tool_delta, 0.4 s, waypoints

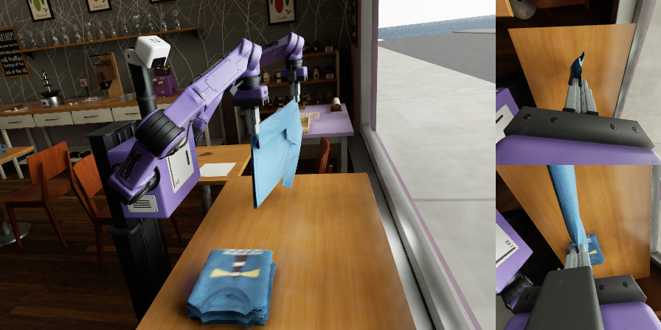R -12 256 972, -1 100 0, 91 1 -41, 5. L 166 256 1366, 0 100 0, 91 0 -41, 4. Base. Camera 1444, -4 35 93, 99 11 0

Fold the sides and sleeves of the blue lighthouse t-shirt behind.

R504554505499500487495 L501507506500501487496 B500500500
